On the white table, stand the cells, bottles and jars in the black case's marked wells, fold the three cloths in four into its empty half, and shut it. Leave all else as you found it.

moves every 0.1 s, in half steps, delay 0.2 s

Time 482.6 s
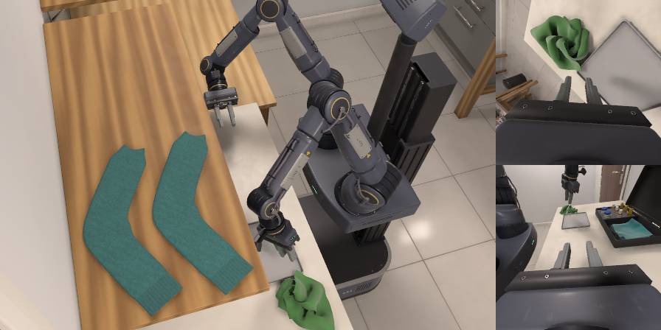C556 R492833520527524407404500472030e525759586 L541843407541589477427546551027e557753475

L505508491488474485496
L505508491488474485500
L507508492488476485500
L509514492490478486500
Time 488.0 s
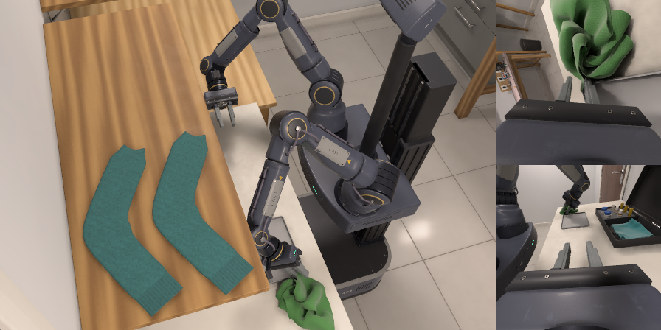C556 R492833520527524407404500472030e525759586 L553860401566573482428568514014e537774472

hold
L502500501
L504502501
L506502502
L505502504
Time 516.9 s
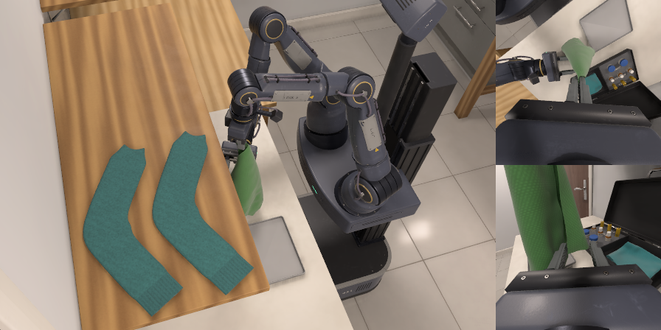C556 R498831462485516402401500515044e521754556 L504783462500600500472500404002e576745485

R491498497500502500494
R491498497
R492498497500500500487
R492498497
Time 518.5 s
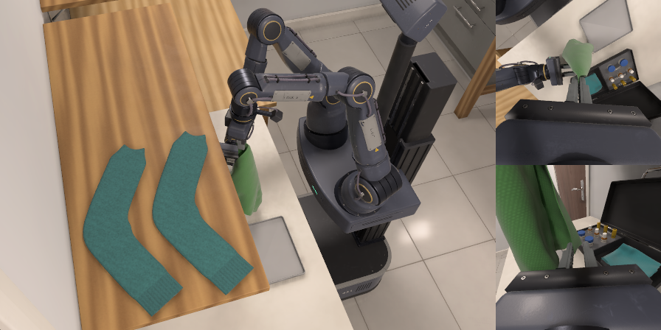C556 R493831460485516402401500515018e520755555 L504783462500600500472500404002e576745485

hold
hold
hold
hold
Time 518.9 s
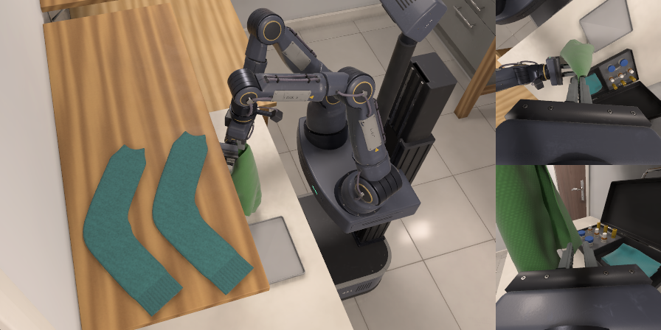C556 R493831460485516402401500515018e520755555 L504783462500600500472500404002e576745485

hold
hold
hold
hold
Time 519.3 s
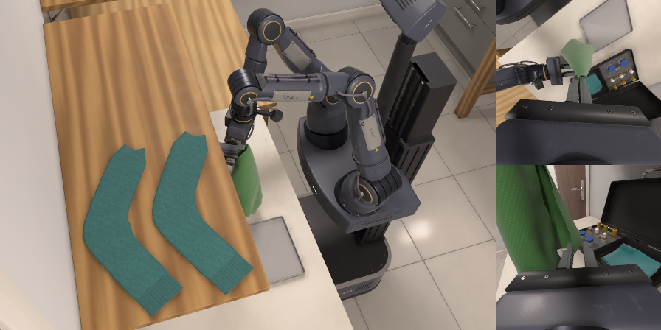C556 R493831460485516402401500515018e520755555 L504783461500600500472500404002e576745485

hold
hold
R503498499500500500482
hold
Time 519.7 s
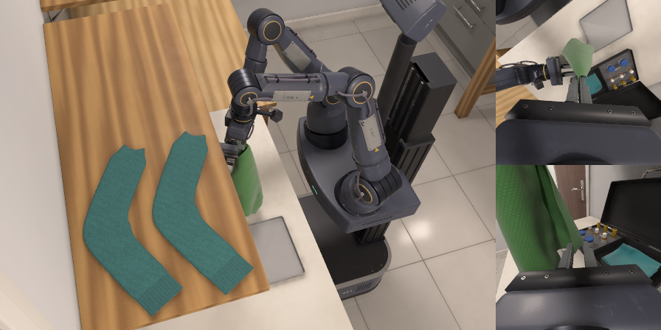C556 R493831460485516402401500515018e520755555 L504783461500600500472500404002e576745485

hold
R502500501
hold
hold
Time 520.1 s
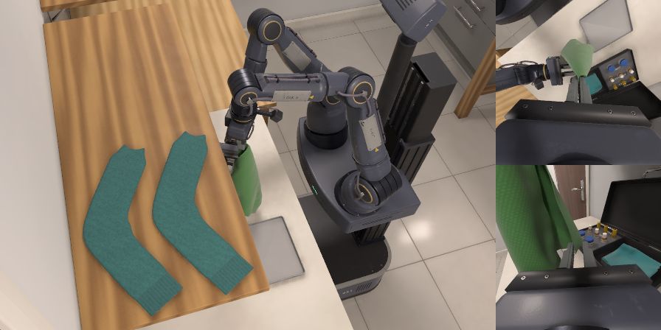C556 R493831460485516402401500515003e520755555 L504783461500600500472500404002e576745485

hold
hold
hold
hold
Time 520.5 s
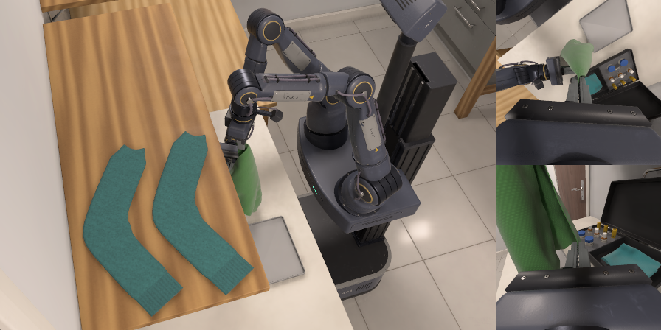C556 R493831460485516402401500515002e520755555 L504783461500600500472500404002e576745485

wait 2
R501494503500498500500 L504496501500504500500
R500490506500496500500 L504494501500510500500
R501486511500494500500 L504490501500518500500
R499484515502494501500 L504488501500524500500
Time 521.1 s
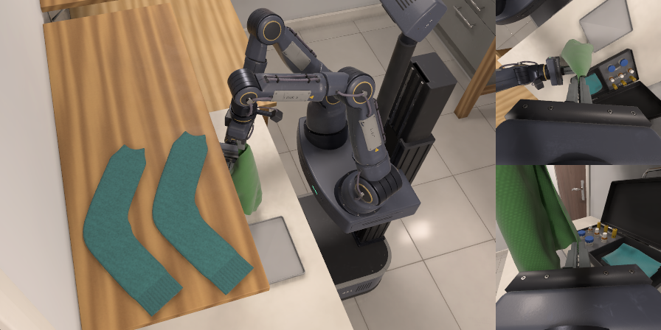C556 R493830461486515402401500514002e520755556 L504782462500600500470500405002e576744484

R498480518502492501500 L506484502500530500500
R497478520500490500500 L506482502500534500500
R497474522500488500500 L506480502500536500500
R499474523502488501500 L506480502500538500500
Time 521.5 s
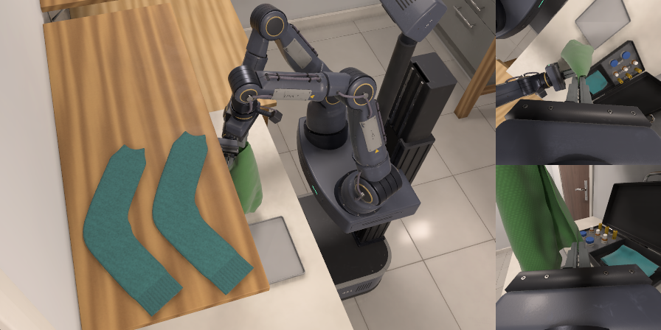C556 R492827464491516402400500509002e523753560 L504780462500600500452500412002e577743482

R499474523502488501500 L505480504502538501500
R499476521500488500500 L505482504502538501500e496500492
R497476520500488500500 L506482502500538500500e496500494
R499480521502490501500 L506486502500536500500
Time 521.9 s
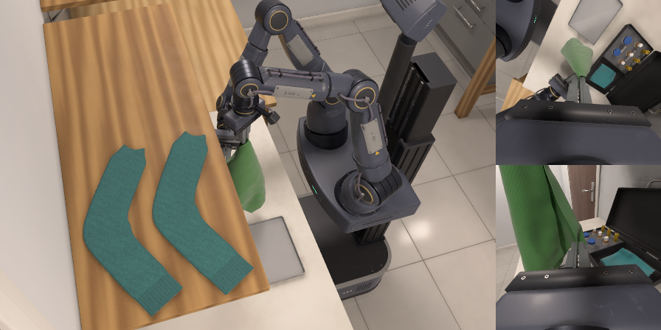C556 R491822469500517401400500500002e526751563 L505776463500600500429500429002e577742479

R502484520504492501500 L506490502500536500500
R503490516504494499500 L505494504500538500500
R504494514506494500500 L505496504500538500500
R504496514506494502500 L506498502500538500500
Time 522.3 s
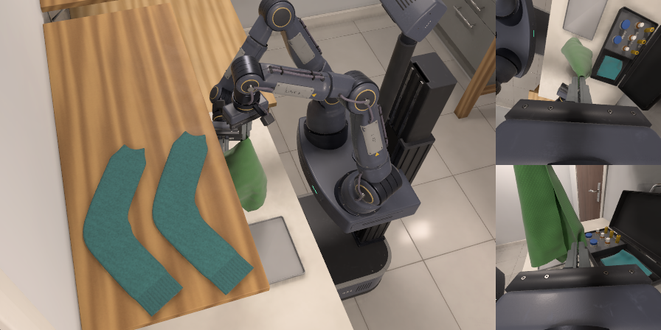C556 R491818474506519402400500494002e529749565 L506773464500600500412500452002e578742477

R506496515506494502500 L508500503500536500500
R506498515506494500500 L507500504500536500500
R506498515506494500500 L505498504500538500500
R506496515506496502500 L506498502500538500500
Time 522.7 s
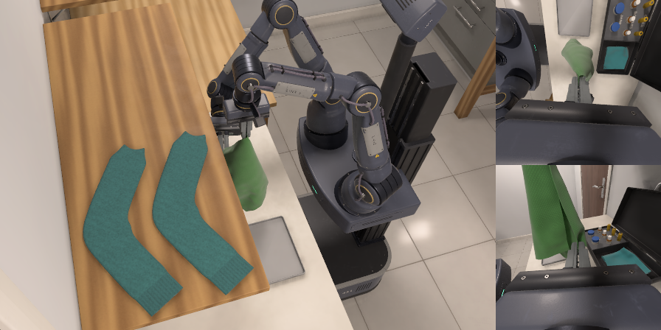C556 R491818477510523403401500489002e530748566 L506773464500600500402500478002e579741475

R506496515506496502500 L506498502500536500500
R506496515506494502500 L505498504500536500500
R506496515506494502500 L505500504500538500500
R506496515506494500500 L506500502500538500500
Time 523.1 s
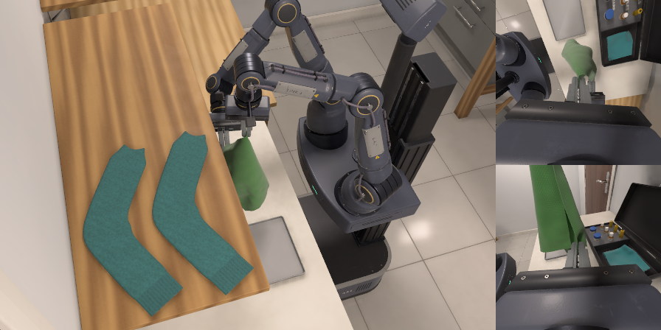C556 R492817480513528405401500486002e532747567 L507773465500600500400500506002e580740473

R506496515506494500500 L506498502502538501500
R506496515506496502500 L505498504502536501500
R506498515506496502500 L505498504500536500500
R506498515506494500500 L506498502499538502500
